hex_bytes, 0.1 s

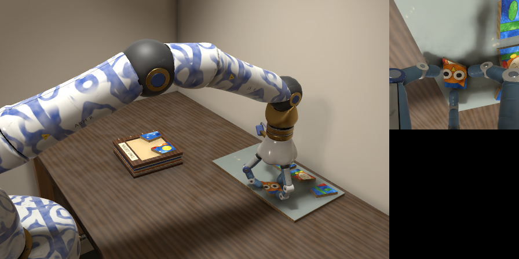R 197 577 797, 1 100 2, 98 0 -20, 51, tips 0 -34 136, 29 17 135, -29 16 135. Base. Camera 596, 1 46 89, 100 -1 0

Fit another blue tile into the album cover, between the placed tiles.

8017FA80C800800800B0E8008008007F77FB7EF8037FC7EE800800800
